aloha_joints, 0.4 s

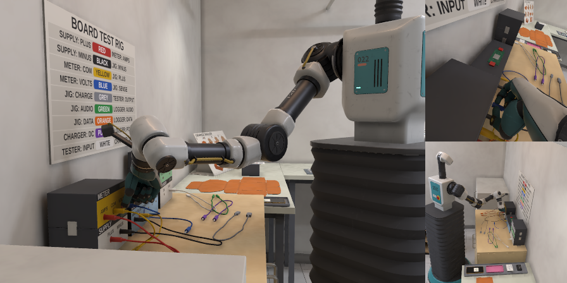R joints 43 0 51 -35 -102 139, 564 -351 962, 35 -18 -92, -71 -70 -13, 0, tips 17 37 106, 18 56 108, 6 45 63, -10 43 56, -22 42 51. Torso joints 449. Base. Camera 929 462 1198, -61 -79 -8, -79 62 -1
[0.757, 0.001, 0.891, -0.612, -1.781, 2.423, 0.00, 0.017, 0.037, 0.106, 0.018, 0.056, 0.108, 0.006, 0.045, 0.063, -0.010, 0.043, 0.056, -0.022, 0.042, 0.051, 0.449, 0.000, 0.000, 0.000]

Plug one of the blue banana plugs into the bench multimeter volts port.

[0.775, 0.009, 0.861, -0.607, -1.760, 2.428, 0.00, 0.021, 0.055, 0.094, 0.023, 0.038, 0.095, 0.006, 0.045, 0.062, -0.011, 0.043, 0.056, -0.021, 0.042, 0.051, 0.449, 0.000, 0.000, 0.000]
